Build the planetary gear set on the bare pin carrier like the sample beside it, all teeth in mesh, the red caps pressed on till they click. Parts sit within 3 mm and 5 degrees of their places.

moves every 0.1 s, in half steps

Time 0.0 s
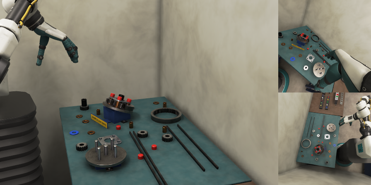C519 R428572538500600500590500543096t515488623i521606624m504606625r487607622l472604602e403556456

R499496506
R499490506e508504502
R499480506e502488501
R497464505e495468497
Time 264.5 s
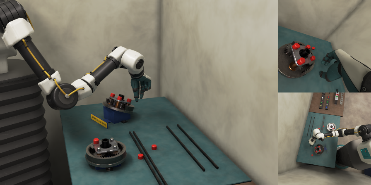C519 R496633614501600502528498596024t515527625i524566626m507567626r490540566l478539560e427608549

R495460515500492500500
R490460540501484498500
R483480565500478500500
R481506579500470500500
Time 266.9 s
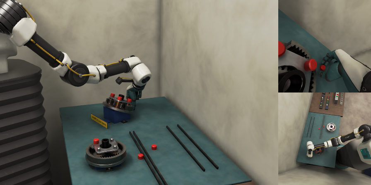C519 R488657650499600504470496595024t515527625i524566626m507567626r490540566l478539560e432596587

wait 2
Rt499500499
hold
Rt499507500i500494500m500494500
Rt500505500
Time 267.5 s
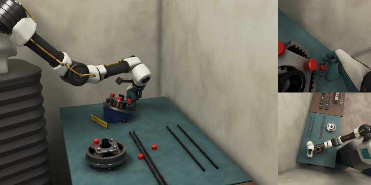C519 R488657650499600504470496595019t515530625i524563626m507564626r490540566l478539560e432596587

Rt500505500i500494500m500494500
Rt500503500i500495500m500494500
Rt500501499i499498499m500499499
Rt501510497i499495498m499496498r500500499l501500499
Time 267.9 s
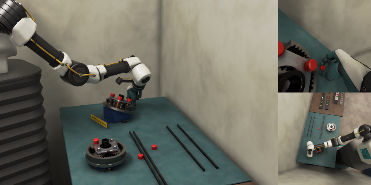C519 R488657650499600504470496595015t515530625i524560626m507560626r490540566l478539560e432596587

Rt502519494i498492497m499493496r500500497l501500497
Rt503525491i498489496m499490495
R498490499t503523492i498488496r500500497l501500497
R498476499m500489495r500500497l501501497
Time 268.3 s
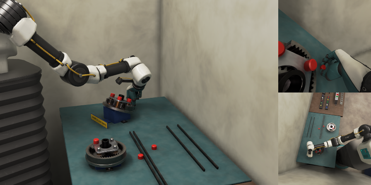C519 R488657650499600504470496595011t515533624i524559626m506560625r490540562l479539556e432596587

R496456498
R495440497500498500500t502522492r500500497l500500498
R491424491r500501497l500500498
R487410481500496500500
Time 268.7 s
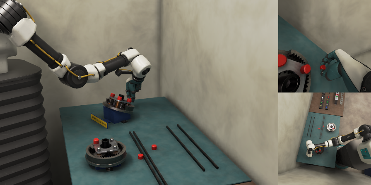C519 R488645649499600504469496595011t515533624i525559626m507560625r490540559l479540553e431598585

R477406465500494500500
R467408452500492500500r500501498l500501499
R459418437499490502500
R453432425499490502500
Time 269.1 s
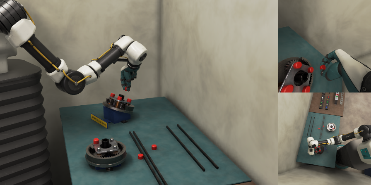C519 R482629639499600504464496593011t515533624i525559626m507560625r490541557l478540552e429602578

R447448414499488502500t503522492r500501499l500501499
R443462410499486502500
R442474407499486502500
R443482405499486502500
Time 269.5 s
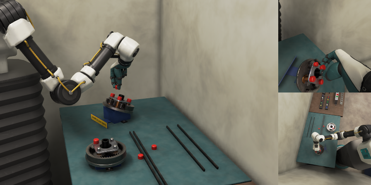C519 R471622621499600504456496590011t515533624i525559626m507560625r490542556l478541551e428607560

R442486402499488502500
R440490402499488502500
R441496404501490503500
R442502407501492503500
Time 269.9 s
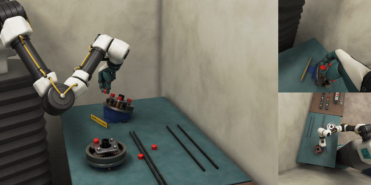C519 R460621602499600504450496586011t515533624i525559626m507560625r490542556l478541551e428604530

R447512418501494503500
R455522431499494502500
R466532449
R479540468500496500500
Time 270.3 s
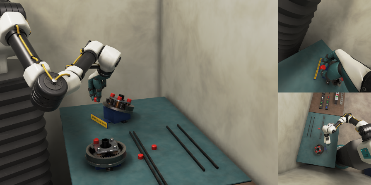C519 R452626589498600504447496585011t515533624i525559626m507560625r490542556l478541551e428587503

R489536486
R495520496
hold
hold
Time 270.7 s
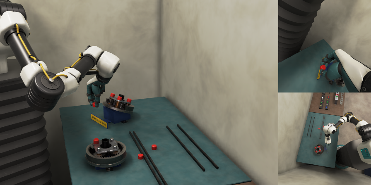C519 R452630588498600504446496584011t515533624i525559626m507560625r490542556l478541551e426586501

hold
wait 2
R502498505
hold
R502498505t504522491i497488495r499501499
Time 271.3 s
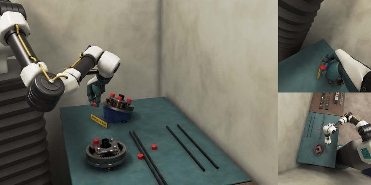C519 R452630588498600504446496584011t515533624i525559626m507560625r490542556l478541551e426587501

hold
hold
hold
B500499500
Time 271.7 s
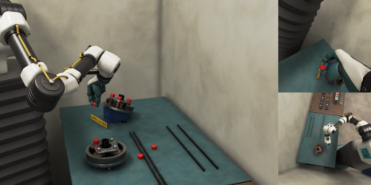C519 R452630588498600504446496584011t516533624i525559625m507560625r489543556l478541551e426587501

B498495498
B495490496
B492484495
B490479494
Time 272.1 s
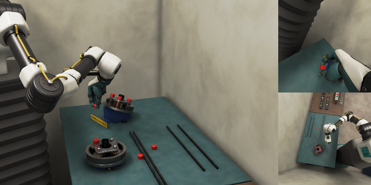C519 R454630583498600504447496585011t516533624i525559625m507560625r489543556l478541551e426587496

B488474492
B486470490
B484467489
B483465488
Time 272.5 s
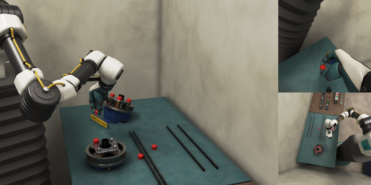C519 R457630565498600504450496586011t516533624i525559625m507560625r489543556l478541551e427587481

B482463487
B482461487
B482461487
B482462488
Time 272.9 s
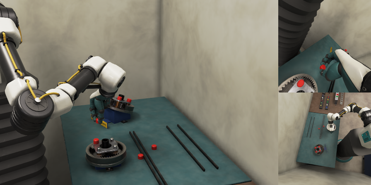C519 R460630544498600504453496588011t516533624i525559625m507560625r489543556l478541551e428587462

B482463488
B483465489
B485468489
B486471490
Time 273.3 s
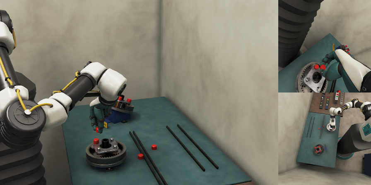C519 R463630524499600504456496590011t516533624i525559625m507560625r489543556l478541551e427587443

B489476492
Rt502521492i497487495 B491480494
B493486495
B495491497
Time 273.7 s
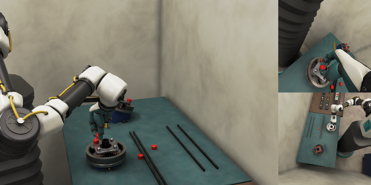C519 R464630514499600504458496591011t515533624i525559625m507560625r489543556l478541551e427587433

hold
hold
hold
hold
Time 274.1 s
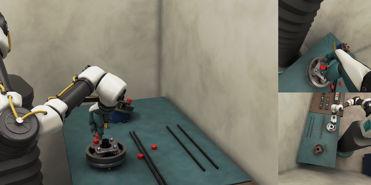C519 R463630514499600504458496591011t515533624i525559625m507560625r489543556l478541551e426587431

hold
hold
hold
hold
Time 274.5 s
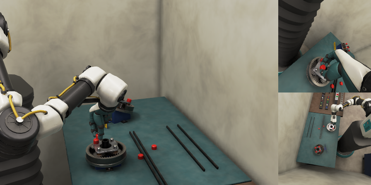C519 R464630514499600504458496591011t515533624i525559625m507560625r489543556l478541551e427587431

hold
R497512505
R497526505
R496534505
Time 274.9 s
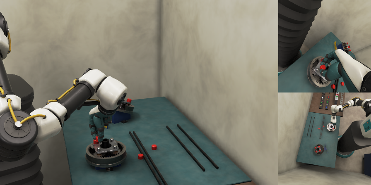C519 R463633514499600504458496591011t515533624i525559625m507560625r489543556l478541551e425590433

R497528505
R498516504
hold
R499498502
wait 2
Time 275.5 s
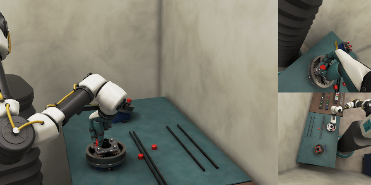C519 R463636514499600504458496591011t515533624i525559625m507560625r489543556l478541551e422594436

hold
R499502502499502502500
R499508502
R499512502
R499512502
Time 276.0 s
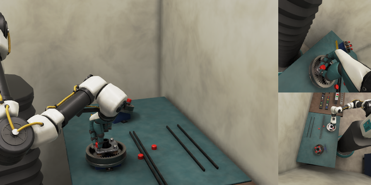C519 R463638514498600504459496591011t515533624i525559625m507560625r489543556l478541551e421595436

R499514502
R498516504
R498512504
hold
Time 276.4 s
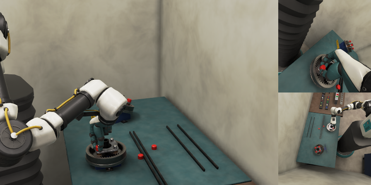C519 R463641514498600504459496591011t515533624i525559625m507560625r489543556l478541551e419598438

hold
hold
Rt501511497i498494498m499495498
Rt501500500i500499500m500499500
Rt500498500i500502500m500502500
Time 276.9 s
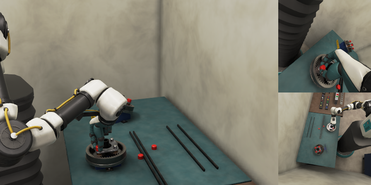C519 R463641514498600504459496591013t515532624i525559625m507560625r489543556l478541551e419598438

Rt500497500i500504500m501504500
hold
hold
Ri500502500m500501500r500499502l500499502
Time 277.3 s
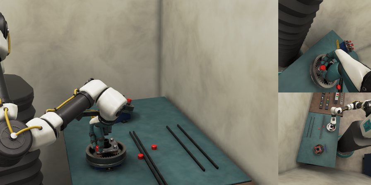C519 R463641514498600504459496591019t515529624i525563625m507564625r489543556l478541551e419598438

Rm499501500r500498506l501498505
R499494502i499501500r500500505l500499504
R499488502r500499503
R499482502r500500502l500500502
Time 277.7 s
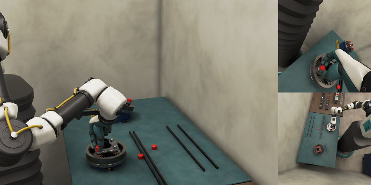C519 R463640514498600504459496591020t515529624i524564625m507565625r490541561l478540555e420597438

R501478503r500500502
R496482509498500499500r500501503
R492486518495500497500r500500502l501500502
R488494525495500497500r500500502
